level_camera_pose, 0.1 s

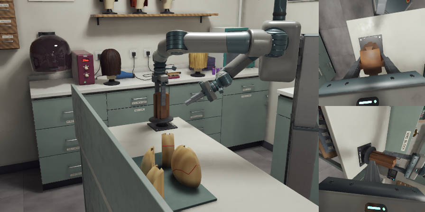R 158 495 1752, -86 50 -12, -50 -87 -7, 0. L 0 484 1737, 0 100 0, 40 0 -92, 68. Base. Camera 635, 0 28 96, 100 1 0
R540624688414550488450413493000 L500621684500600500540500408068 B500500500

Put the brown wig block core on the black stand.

L500622684500600500540500408056
